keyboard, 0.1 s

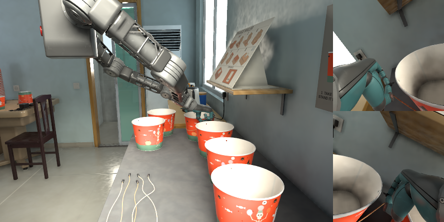R 215 330 1172, 27 95 17, 95 -29 11, 0, tips 19 40 105, 19 56 107, 7 45 63, -10 43 56. L 160 330 1403, 32 95 -2, -89 29 -35, 0, tips 18 -38 105, 19 -55 107, 7 -45 63, -10 -43 56. Base. Camera 453, -1 21 98, 100 2 0

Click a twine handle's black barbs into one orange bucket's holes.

R> f1 w2 L> d1 s2
